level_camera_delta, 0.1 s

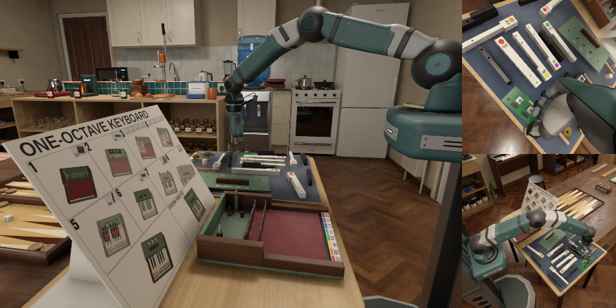R 28 273 1126, 2 80 60, -3 60 -80, 12, tips 15 14 124, 20 39 114, 5 41 112. Base. Camera 341, 0 28 96, 100 1 0

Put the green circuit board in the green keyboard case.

R501512499500500500501t500500500i500500500m500500500 B500500500
